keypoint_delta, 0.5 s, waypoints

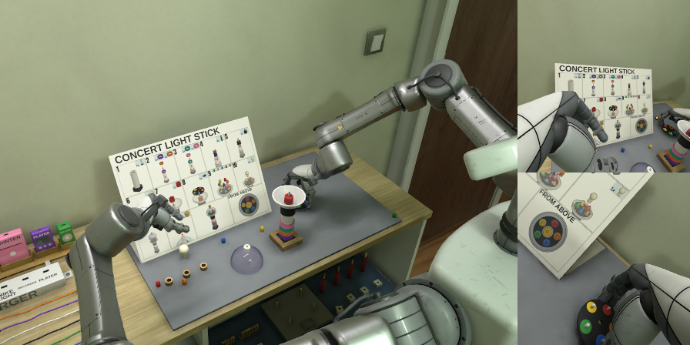R 149 956 1169, 0 100 0, -68 0 73, 63, tips 12 11 134, 26 88 135, 7 91 135, -11 44 71. L -157 740 815, 62 71 33, 46 0 -89, 13, tips 15 -30 134, 16 -71 135, 7 -47 80, -11 -43 71. Base. Camera 986, 2 59 81, 100 -3 0

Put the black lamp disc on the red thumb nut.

R500484498486500512510500487t501517498i499492500m500492499r500500494 L501500500496500504500500496t500500500i500501500m500500500r500500500 B501500500
